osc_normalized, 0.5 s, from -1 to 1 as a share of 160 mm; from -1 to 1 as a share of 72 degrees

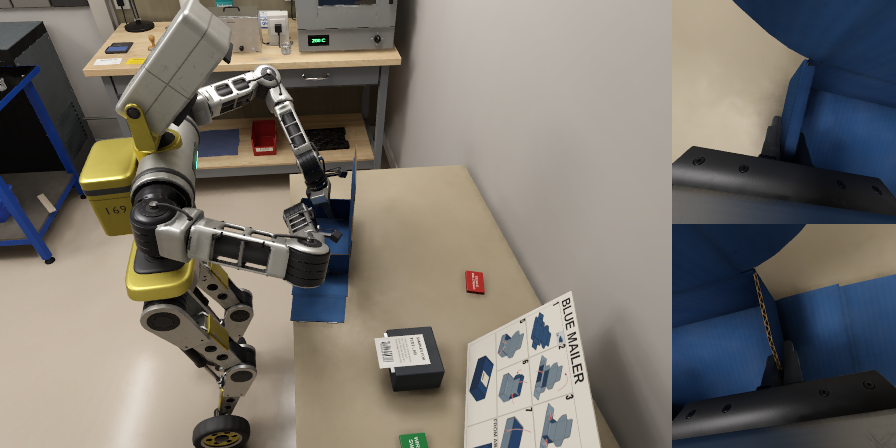R 397 -79 17, 31 -7 -95, -24 -97 0, 3. L 457 146 24, 31 -8 -95, -23 -97 0, 10. Base. Camera 276 -885 945, 14 72 -68, 98 -19 0

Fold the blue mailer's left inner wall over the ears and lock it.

[0.000, 0.000, 0.000, 0.000, 0.000, 0.000, 0.99, 0.000, 0.001, -0.078, 0.001, 0.003, 0.000, 0.84, 0.000, 0.000, 0.000]
